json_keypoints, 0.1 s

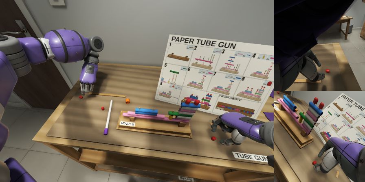R 445 -148 51, 0 0 -100, 75 66 0, 15, tips 15 26 125, 15 68 125, 6 43 74, -10 40 66. L 378 441 57, -26 29 -92, 75 66 0, 13, tips 15 -27 124, 15 -66 125, 7 -44 75, -10 -40 66. Base. Head 28 46. Camera 174 38 434, 61 33 -72, 47 -88 0
{"right": {"points": [445.1, -147.7, 171.2, 431.7, -159.0, 51.3, 457.8, -136.2, 51.2], "thumb": [15.2, 25.9, 124.5], "index": [15.1, 68.0, 125.4], "middle": [6.2, 43.0, 74.4], "ring": [-9.7, 39.9, 65.8]}, "left": {"points": [408.5, 405.7, 167.3, 390.0, 451.6, 56.7, 365.5, 429.9, 56.7], "thumb": [14.9, -27.2, 124.2], "index": [15.4, -66.0, 125.2], "middle": [6.6, -43.9, 74.5], "ring": [-10.1, -40.4, 66.1]}, "base": [0.0, 0.0, 0.000], "head": [0.490, 0.803]}

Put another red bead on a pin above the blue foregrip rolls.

{"right": {"points": [445.1, -147.8, 171.2, 431.5, -159.1, 51.2, 457.8, -136.1, 51.1], "thumb": [15.3, 25.8, 124.5], "index": [14.9, 67.7, 125.3], "middle": [6.3, 43.1, 74.2], "ring": [-9.8, 40.0, 65.5]}, "left": {"points": [395.1, 399.7, 160.8, 383.3, 455.7, 54.1, 354.4, 439.9, 54.0], "thumb": [14.8, -27.6, 124.2], "index": [15.4, -65.6, 125.3], "middle": [6.6, -43.9, 74.1], "ring": [-10.1, -40.4, 65.9]}, "head": [0.487, 0.803]}
